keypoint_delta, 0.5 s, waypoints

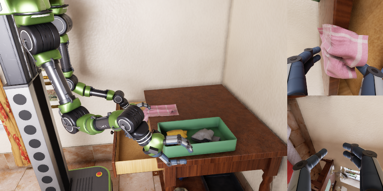R 120 530 599, 94 32 -13, 33 -94 7, 40, tips 0 -29 145, 12 28 147, -12 28 146. L -21 790 1348, 94 33 5, -33 94 -2, 70, tips 0 42 145, 12 -45 146, -12 -45 146. Base. Camera 1542, -2 43 90, 100 5 0

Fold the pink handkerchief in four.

Rt500500500i500500500m500500500 L475495499509486499499494499t500498500i500505500m500505500
